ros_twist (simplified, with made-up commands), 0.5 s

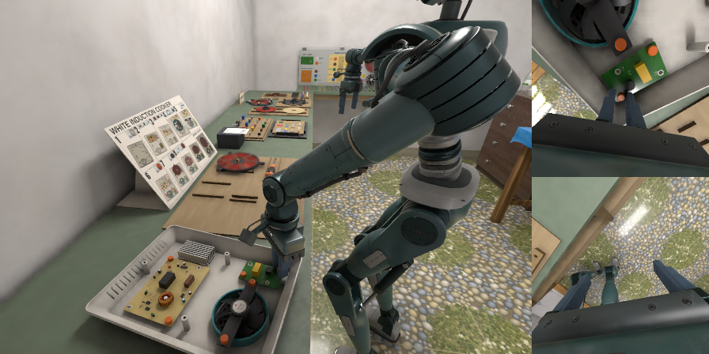R 378 -282 982, 0 0 -100, 0 -100 0, 110. L 135 502 812, 1 0 -100, 92 -40 1, 18. Base. Camera -130 849 1275, 58 -66 -47, -75 -66 -1

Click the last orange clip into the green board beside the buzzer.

right_twist: {linear: {x: 0.000, y: 0.000, z: 0.000}, angular: {x: 0.00, y: 0.00, z: 0.00}}
right_gripper: {position: 0.110}
left_twist: {linear: {x: -0.001, y: 0.001, z: 0.018}, angular: {x: 0.00, y: 0.00, z: 0.00}}
left_gripper: {position: 0.017}
cmd_vel: {linear: {x: 0.000, y: 0.000}, angular: {z: 0.000}}
